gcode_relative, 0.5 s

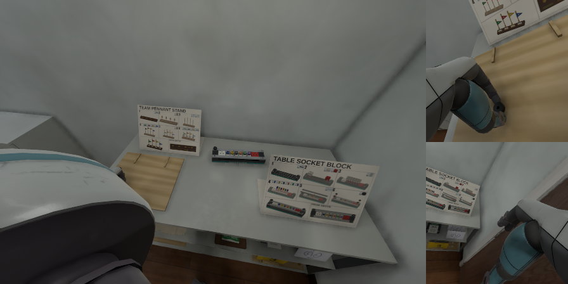R 151 -499 588, 0 0 -100, 100 0 0, 119, tips 21 -14 152, 30 130 154, 6 130 154. L 170 668 29, 1 1 -100, -70 -71 -1, 9, tips 22 -36 153, 24 -76 155, 9 -54 90. Base. Head 34 44. Camera 125 46 729, 59 40 -70, 56 -83 0

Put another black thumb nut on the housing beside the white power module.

T2 G91 G1 X25.7 Y-3.7 Z57.2 A0.0 B-0.1 C-0.2 S0.0
T2 M100 (thumb) 0.4 -1.4 -0.2
T2 M100 (index) 1.0 2.0 0.2
T2 M100 (middle) 0.1 -0.4 -6.7
